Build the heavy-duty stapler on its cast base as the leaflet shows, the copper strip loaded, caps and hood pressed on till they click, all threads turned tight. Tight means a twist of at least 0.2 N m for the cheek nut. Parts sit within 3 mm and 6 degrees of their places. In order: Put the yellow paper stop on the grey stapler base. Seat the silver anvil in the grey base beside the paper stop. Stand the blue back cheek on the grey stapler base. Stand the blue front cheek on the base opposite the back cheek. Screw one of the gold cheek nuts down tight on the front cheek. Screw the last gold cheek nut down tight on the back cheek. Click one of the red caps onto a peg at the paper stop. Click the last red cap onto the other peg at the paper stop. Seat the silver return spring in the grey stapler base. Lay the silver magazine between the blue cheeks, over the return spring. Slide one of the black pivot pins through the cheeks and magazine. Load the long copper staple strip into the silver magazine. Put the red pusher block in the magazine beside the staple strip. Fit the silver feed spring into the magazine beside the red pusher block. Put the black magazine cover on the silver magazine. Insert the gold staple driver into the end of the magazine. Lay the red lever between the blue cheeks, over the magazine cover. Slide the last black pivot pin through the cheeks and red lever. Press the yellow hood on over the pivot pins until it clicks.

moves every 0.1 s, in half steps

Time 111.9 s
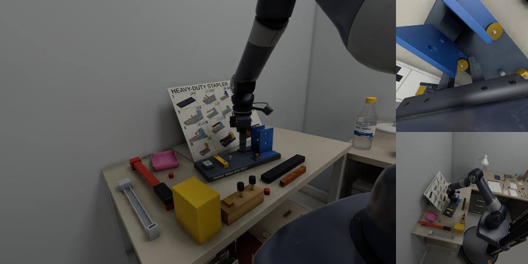C517 R536569410500600500494500400030e547449353

R500498498502400500500
R500498498502402500500
R500498498500410500470
R502500498500454500500
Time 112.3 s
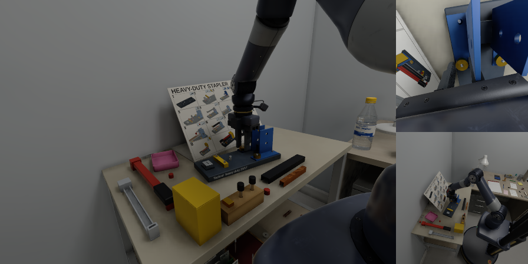C517 R536569410500600501562501421025e547448353

R500500498500508500500
R502500498500558500500
R500500498500594500500
R500500498500608500500
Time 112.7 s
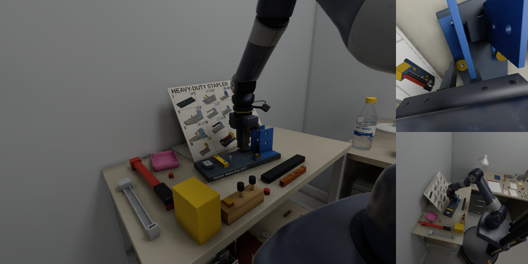C517 R536569410500600501531501405024e547448353

R500500498500610500500
R500500498500610500500
R500500498500612502500
R500500500500610502500
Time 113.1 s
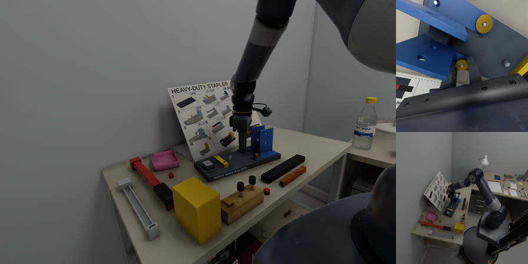C517 R536569410500600501450501413024e547448353

R502500500500604500500
R502500500500576500500
R502498500500538500510
R502498500500476500507
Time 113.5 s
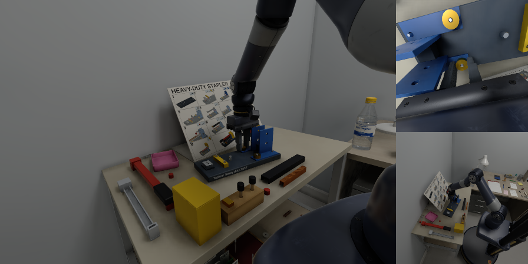C517 R536569409500600501412500452024e547449353

R502498500500426500500
R500500498500406500500
R500500498500400500500
R500498498500400500500
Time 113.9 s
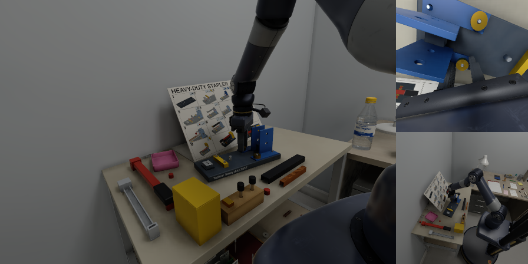C517 R536569410500600501449501414031e547449353

R500498498500400500500
R500498498500400500500
R502498498500400500500
R502498498500400500500
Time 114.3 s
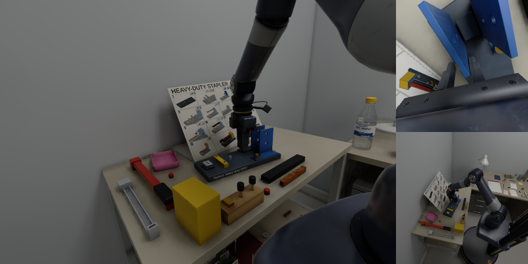C517 R536569410500600501532500405031e547449353

R500498498500410500469
R500500498500456500500
R500500500500508500500
R502500498500558502500
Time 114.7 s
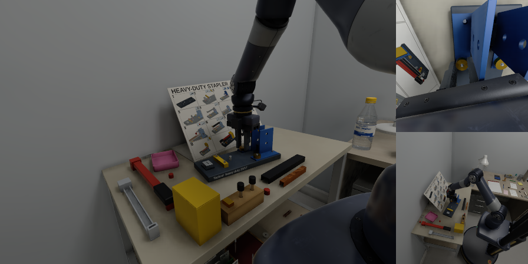C517 R536569410500600501562500421024e547449353

R502500498500594502500
R502500498500610500500
R502498498500610500500
R502498498500612500500
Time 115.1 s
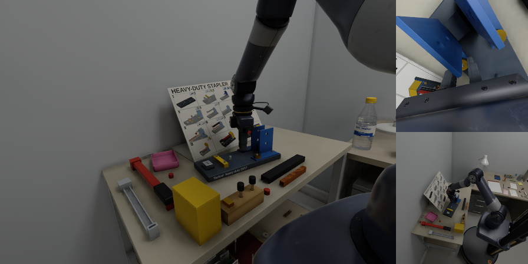C517 R536569410499600501490501400023e547449353

R502498498500606500500
R500498500500580500500
R500498500500552500500
R502498498500496500500
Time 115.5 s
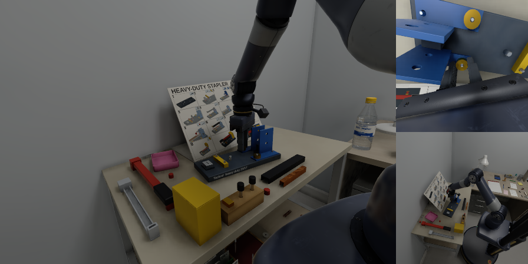C517 R536569410500600500436500424024e547449353

R502498498
hold
hold
hold
R500498498500500500510
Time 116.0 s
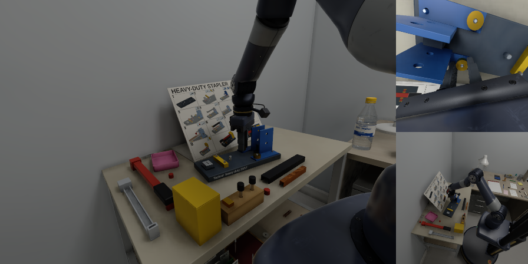C517 R537569409500600500443500418023e547449353

R500498498500500500508
hold
hold
hold
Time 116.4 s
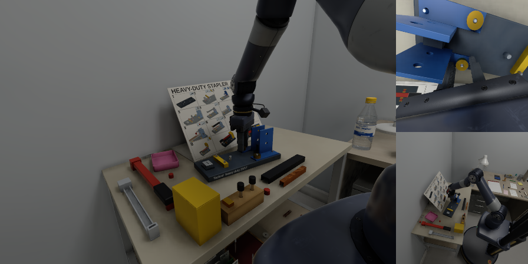C517 R536569409500600500443500418031e547448353

R502478498
R502448498
R501422496500498500500
R501406492500496500500
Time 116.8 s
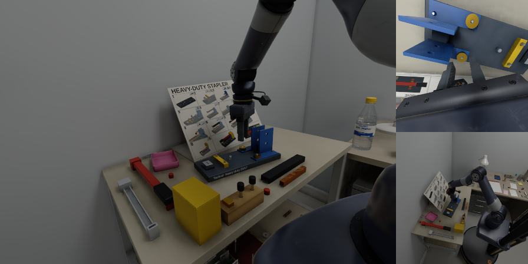C517 R537556409500600500444500417031e548443348

R501400478500490500500
R504404460500482500497
R504444430500468500500
R506494400500452500500
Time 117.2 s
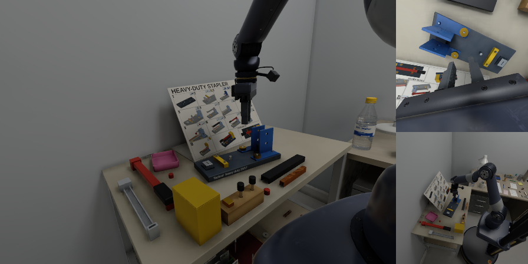C517 R537541397500600501461501408028e550431335

R506534384500446500500
R506552384500446500500
R506558386498446500500
R506558386498444500500
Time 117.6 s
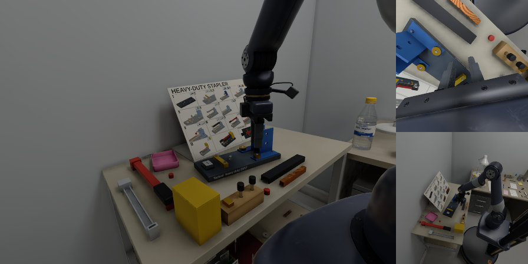C517 R538553372500600501502501400028e550425326

R506558390500446500500
R505560396500450500500
R504558426500466500500
R503552462500484500500
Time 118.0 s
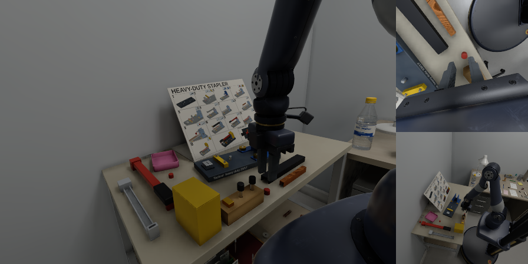C517 R539565354500600501532501405028e547426327

R502534486
hold
R502500498500500500500
hold
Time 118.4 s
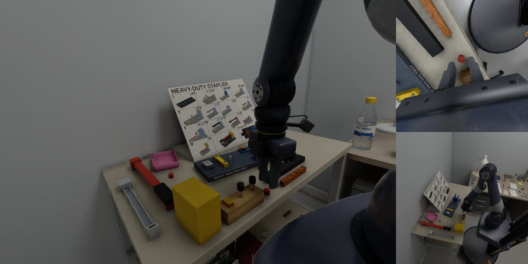C517 R539569352500600501534501406028e546429331

R500500500
R500512502
R500528502
R500534502
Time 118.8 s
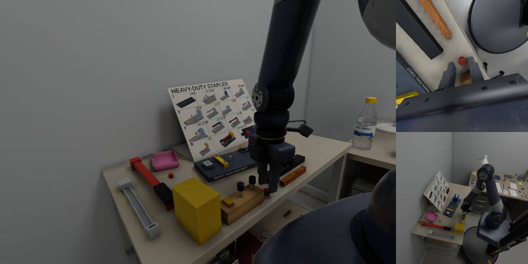C517 R539572353500600501534501406028e545431335

R500530500
R500518498
R500506498500500500472
hold
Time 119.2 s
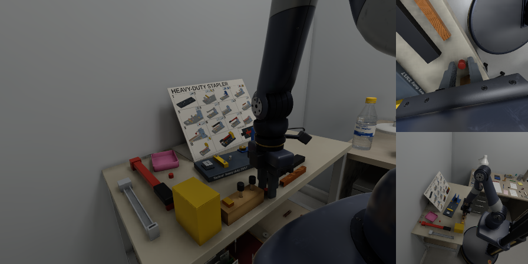C517 R539577353500600501534501406021e543435339

hold
hold
R502498500
R499480504
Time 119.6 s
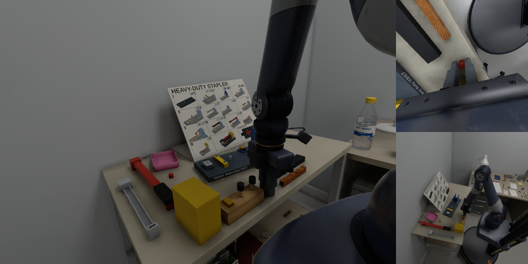C517 R539576353500600501534501406015e543435339

R495456509500496500500
R475440531500488500500
R453438558500480500500
R438446578498474500500
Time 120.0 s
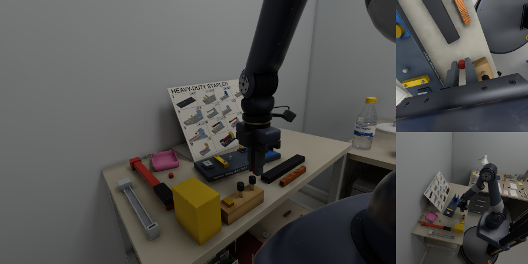C517 R532563362500600501544501410015e544428330

R433456585498470502500
R431472587500470502500
R436486584502474500500
R455510558502482500500
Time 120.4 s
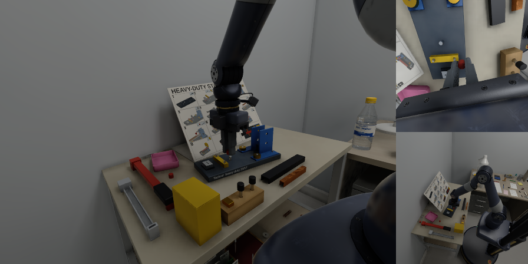C517 R517558380500600501562500421015e538432333

R478530529500490502500
R493526509
R500510500
hold
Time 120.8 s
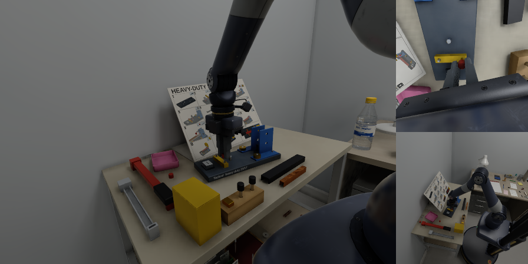C517 R516563382499600500564500423015e536436337

hold
hold
R502504498
R502508498502500500500
R502510498
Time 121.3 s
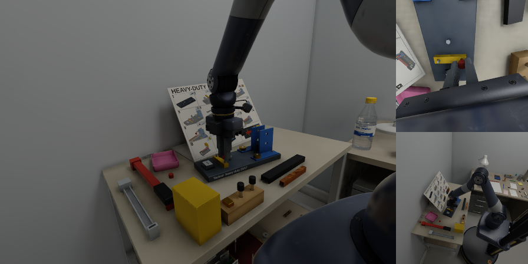C517 R516564382499600501564501423015e536436338

R500508498
R500508498
R502508500
R502508500
